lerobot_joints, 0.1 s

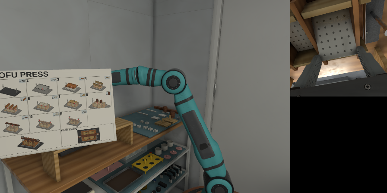R joints -36 21 77 9 100 -152, 637 461 117, -34 -5 -94, 15 -99 0, 68. Base. Camera -341 890 489, 73 -65 -22, -66 -75 1
{"j1.pos": -35.9, "j2.pos": 20.7, "j3.pos": 77.1, "j4.pos": 9.3, "j5.pos": 100.0, "j6.pos": -152.5, "grip.pos": 62, "forward.pos": 0.0, "left.pos": 0.0, "turn_left.pos": 0.0}

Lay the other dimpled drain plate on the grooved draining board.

{"j1.pos": -35.9, "j2.pos": 20.9, "j3.pos": 77.6, "j4.pos": 9.2, "j5.pos": 99.2, "j6.pos": -152.6, "grip.pos": 53, "forward.pos": 0.0, "left.pos": 0.1, "turn_left.pos": 0.0}
